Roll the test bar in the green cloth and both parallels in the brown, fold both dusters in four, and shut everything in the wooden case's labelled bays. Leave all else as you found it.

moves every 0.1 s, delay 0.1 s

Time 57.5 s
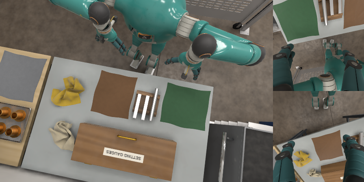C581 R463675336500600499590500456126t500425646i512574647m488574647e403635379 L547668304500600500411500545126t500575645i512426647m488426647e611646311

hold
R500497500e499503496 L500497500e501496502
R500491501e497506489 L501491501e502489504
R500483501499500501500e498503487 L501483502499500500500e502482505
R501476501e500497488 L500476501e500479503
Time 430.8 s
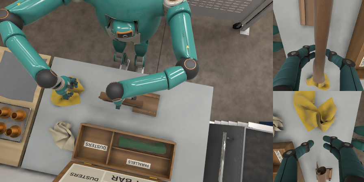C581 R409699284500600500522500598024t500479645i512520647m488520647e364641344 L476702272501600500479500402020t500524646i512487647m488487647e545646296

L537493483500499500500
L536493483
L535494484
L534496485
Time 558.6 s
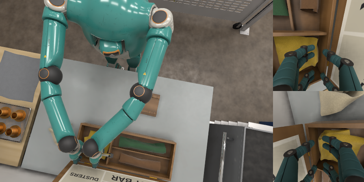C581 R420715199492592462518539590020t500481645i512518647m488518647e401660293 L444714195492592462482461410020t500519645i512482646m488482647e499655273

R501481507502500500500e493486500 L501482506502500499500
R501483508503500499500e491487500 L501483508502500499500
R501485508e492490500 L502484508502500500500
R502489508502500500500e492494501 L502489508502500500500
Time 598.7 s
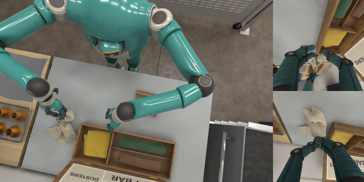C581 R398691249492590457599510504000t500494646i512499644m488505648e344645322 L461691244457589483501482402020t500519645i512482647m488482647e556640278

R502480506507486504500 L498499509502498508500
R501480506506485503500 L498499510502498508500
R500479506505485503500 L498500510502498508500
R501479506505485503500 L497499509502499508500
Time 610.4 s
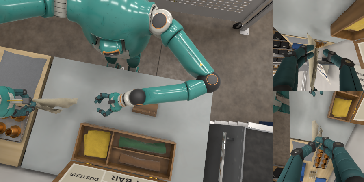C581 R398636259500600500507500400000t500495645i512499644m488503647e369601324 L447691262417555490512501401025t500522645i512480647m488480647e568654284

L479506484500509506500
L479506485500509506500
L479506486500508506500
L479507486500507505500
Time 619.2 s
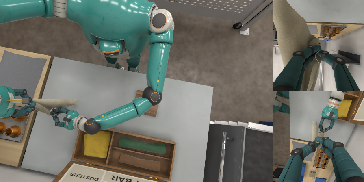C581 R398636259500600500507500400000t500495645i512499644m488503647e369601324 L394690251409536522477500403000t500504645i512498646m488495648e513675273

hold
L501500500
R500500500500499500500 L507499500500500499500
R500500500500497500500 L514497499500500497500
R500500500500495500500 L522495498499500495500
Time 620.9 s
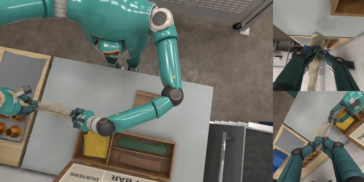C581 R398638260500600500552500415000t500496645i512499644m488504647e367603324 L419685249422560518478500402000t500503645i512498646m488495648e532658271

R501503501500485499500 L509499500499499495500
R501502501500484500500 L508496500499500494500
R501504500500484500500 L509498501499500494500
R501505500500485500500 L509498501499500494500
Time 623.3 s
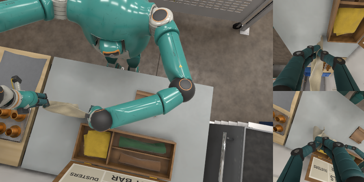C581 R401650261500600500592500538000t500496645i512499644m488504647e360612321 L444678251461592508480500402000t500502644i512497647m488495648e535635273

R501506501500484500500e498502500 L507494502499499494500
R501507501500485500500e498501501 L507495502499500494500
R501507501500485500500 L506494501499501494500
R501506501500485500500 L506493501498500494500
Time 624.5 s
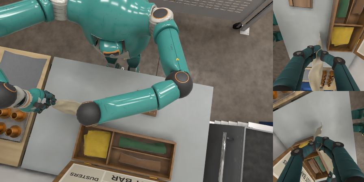C581 R403660262500600500547500588000t500496645i512499644m488504647e357618320 L453669253488599502481500402000t500502644i512498647m488495648e529624275

R502508502500485500500 L505490502499500494500
R502508501501487500500 L504491502499500494500
R501506500500488500500 L503492501499500495500
R501504500500491500500 L503494501499500496500
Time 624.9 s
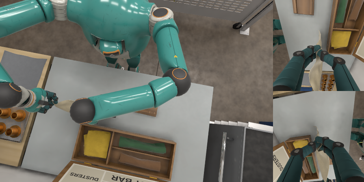C581 R403663263500600500527500596000t500496645i512499644m488504647e356619320 L455665254497600501481500402000t500502644i512498647m488495648e526621277

R501503501500495500500 L502496501499500497500
R501502501500497500500
hold
hold
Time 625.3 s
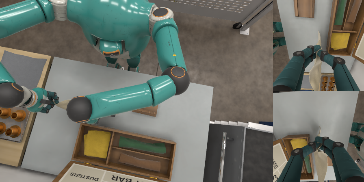C581 R404664263500600500519500598000t500496645i512499644m488504647e356620319 L456663254500600500481500402000t500502644i512498647m488495648e525619277

hold
hold
hold
hold
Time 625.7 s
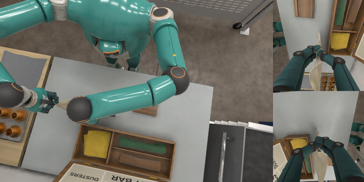C581 R404664263500600500520500598000t500496645i512499644m488504647e356620319 L456663254500600500481500402000t500502644i512498647m488495648e525619277

hold
hold
hold
hold
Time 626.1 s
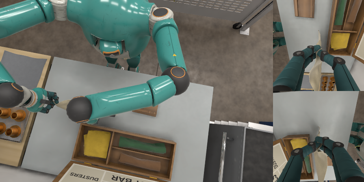C581 R404664263500600500520500598000t500496645i512499644m488504647e356620319 L456663254500600500481500402000t500502644i512498647m488495648e525619277

hold
hold
hold
hold
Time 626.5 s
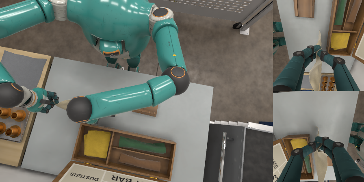C581 R404664263500600500520500598000t500496645i512499644m488504647e356620319 L456663254500600500481500402000t500502644i512498647m488495648e525619277

hold
hold
hold
hold
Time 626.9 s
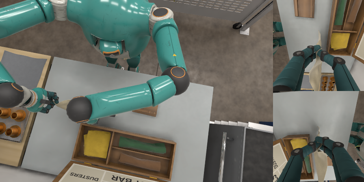C581 R404664263500600500520500598000t500496645i512499644m488504647e356620319 L456663254500600500481500402000t500502644i512498647m488495648e525619277

hold
hold
hold
hold
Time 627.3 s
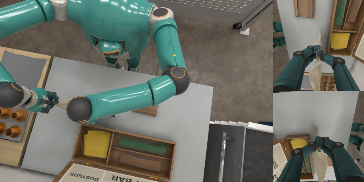C581 R404664263500600500520500598000t500496645i512499644m488504647e356620319 L456663254500600500481500402000t500502644i512498647m488495648e525619277

hold
hold
hold
hold
R498502495 L500503495
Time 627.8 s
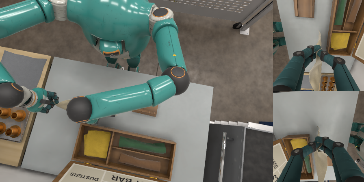C581 R404664263500600500520500598000t500496645i512499644m488504647e356620319 L456663254500600500481500402000t500502644i512498647m488495648e525619277

R496505490 L500507490500501500500
R496509489 L501512488
R497510492 L502515491
R498512501 L503516500
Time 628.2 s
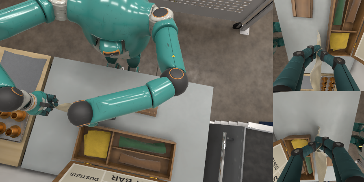C581 R403666260500600500520500598000t500496645i512499644m488504647e357622318 L456666250500600500480500402000t500502644i512498647m488495648e524621276

R500513510 L504516510
R502511517 L505513516e512500501
R503508519 L504509518e511498502
R504507520 L504507519e510498502
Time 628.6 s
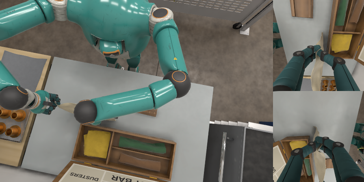C581 R402671263500600500520500598000t500496645i512499644m488504647e354624319 L457673253500600500480500402000t500502644i512498647m488495648e528623276

R504508520 L504508521
R503510519e492499509 L504509520
R503511519 L503511519
R503512518 L503512518
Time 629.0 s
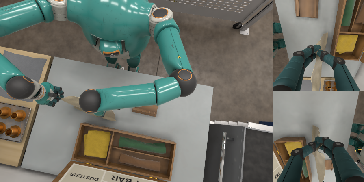C581 R404675271500600500520500598000t500496645i512499644m488504647e350624323 L459676262500600499480499402000t500502644i512498647m488495648e532622276

R504513517 L503512516501500500500
R503513516 L503513515
R503513516 L503514514
R503514516 L503513514
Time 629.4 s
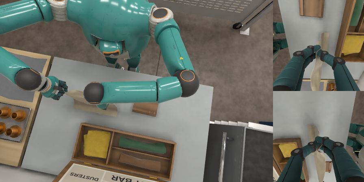C581 R406680279500600500520500598000t500496645i512499644m488504647e347625326 L460682269500600500480500402000t500502644i512498647m488495648e534624276

R503515515 L503513514
R503515515 L503514513
R503515515 L502514513
R503515515e496502504 L502514514
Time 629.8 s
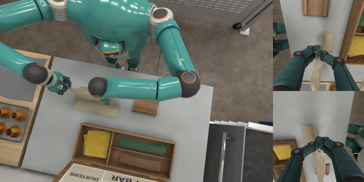C581 R407687286500600500520500598000t500496645i512499644m488504647e345627328 L462688275500600500480500402000t500502644i512498647m488495648e536626276

R503515516e497501504 L503515515
R503515515 L503515515
R502516515 L503515515
R503516515 L503516515
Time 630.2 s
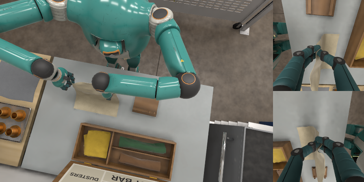C581 R408693292500600500520500598000t500496645i512499644m488504647e343628329 L463694281500600500481500402000t500502644i512498647m488495648e537627275

R503515515 L503515515
R503515515 L503515515
R502515514 L503515515
R502514513 L502515513
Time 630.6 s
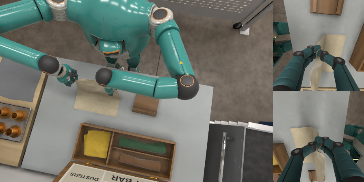C581 R409699298500600500520500598000t500496645i512499644m488504647e342630330 L464700286500600500481500402000t500502644i512498647m488495648e536630275

R502512511 L502512511
R502509508 L502509508
R501505505 L501506506500501500500
R501502502
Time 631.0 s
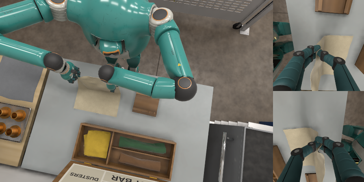C581 R410705303500600500520500598000t500496645i512499644m488504647e342633329 L465706292500600500481500402000t500502644i512498647m488495648e535632274

hold
R500500500
hold
R500500499 L500500499501500500500
R499500496501500500500 L500499496
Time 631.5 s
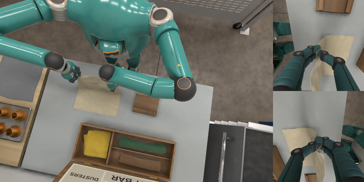C581 R411706304500600500520500598000t500496645i512499644m488504647e342633329 L465707292500600500480500402000t500502644i512498647m488495648e535633273

R498499491502500499500 L499498492502500500500
R497499486503500499500 L498497487503500499500
R497499482504500499500e504500494 L498497483505499499500
R496500481505500499500e506500492 L498498481506499499500e500501500
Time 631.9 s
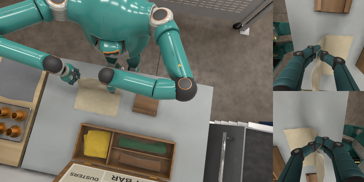C581 R410706300501600503520497598000t500496645i512499644m488504647e342634329 L465706289500600503480503402000t500502644i512498647m488495648e536634273

R496501480506500499500 L498500481506500499500e498502499
R496501480506500499500 L497501480505500499500
R496504480507500499500 L497504480506500498500
R496504481507500499500 L497504480507500498500
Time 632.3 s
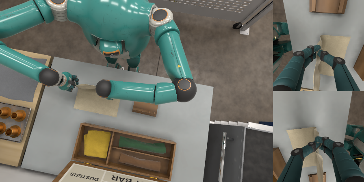C581 R408706293502599510520490597000t500496645i512499644m488504647e344635325 L464705282501599511481511403000t500502644i512498647m488495648e536635273

R497505481507500499500 L497505481507500498500
R497506482507500499500 L497507482507500499500
R496508483507500498500 L497508482507500499500
R496510483507500498500 L497510483507500498500
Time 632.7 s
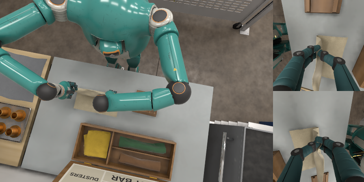C581 R407708284504597522520477595000t500496645i512499644m488504647e348638319 L462708273504597523481523405000t500502644i512498647m488495648e532640271

R497510483507500499500 L497511484507500498500
R498511486506500499500 L497511486506500499500
R498510488505500499500 L498510488505500499500
R498507492504500499500e509504492 L499508492504500499500
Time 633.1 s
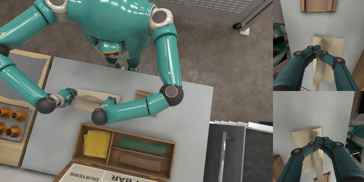C581 R405712277507594532519467592000t500496645i512499644m488504647e352644314 L461712267506594533482534408000t500502644i512498647m488495648e527646270

R499505495503500500500 L499505495503500499500
R500503497 L499502497
hold
hold
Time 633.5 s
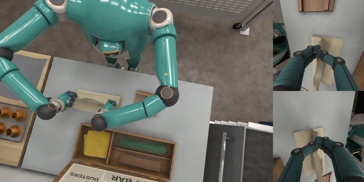C581 R405714275507593537519463591000t500496645i512499644m488504647e355645311 L460714264507592537482538409000t500502644i512498647m488495648e524648270

hold
hold
hold
R500496503499499500500 L501496503499500500500
R501491507498499500500 L502492507497500501500
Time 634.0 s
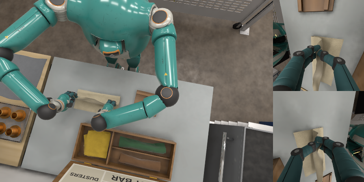C581 R405715275507593536519463591000t500496645i512499644m488504647e355645311 L460714264507593537482538409000t500502644i512498647m488495648e524648270

R502487512496500500500 L502487511495501501500
R503485515494500501500 L503485514494501501500
R503485517494500501500 L503485517494500501500
R503487517494500501500 L504488518494500502500
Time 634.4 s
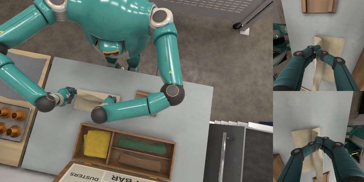C581 R406709280506595529519470594000t500496645i512499644m488504647e351641315 L462709269506595530481530407000t500502644i512498647m488495648e528643270

R503490518494500501500 L504490518493500501500
R504492519494500501500 L503491519493500501500
R504493521493500501500e491488514 L503492521493500501500
R504494521493499501500 L504494521493500502500
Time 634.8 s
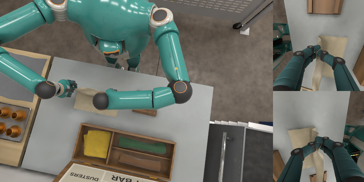C581 R407705288504598520519479596000t500496645i512499644m488504647e347637321 L463705277504598519481520404000t500502644i512498647m488495648e533638272

R504495522493499502500 L504495521493500502500
R504496522492500502500 L505496522493500502500
R504499523493500501500 L504498524493501501500
R504501523493500501500 L504500524493501501500
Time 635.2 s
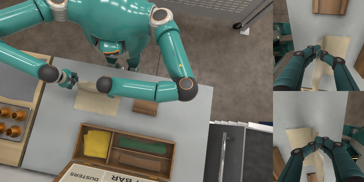C581 R409703297502600509519491598000t500496645i512499644m488504647e343633327 L465703286501600508481508402000t500502644i512497647m488495648e537633274

R503504520494500501500 L504504520495500501500
R503507515496500501500 L504508515496500501500e498495501
R502514510498500500500 L502514510
R501519505e501506497 L500519505
